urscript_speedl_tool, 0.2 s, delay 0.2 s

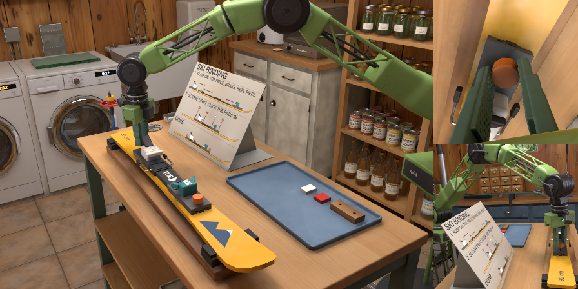R -248 531 1220, 0 100 0, 41 0 91, 26. Base. Camera 1487, -1 40 92, 100 2 0

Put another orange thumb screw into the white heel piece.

speedl(in_tool([-0.001, 0.000, 0.013, 0.00, 0.00, 0.00]), a=5)
rq_move(254)
set_base([0.000, 0.000, 0.00])
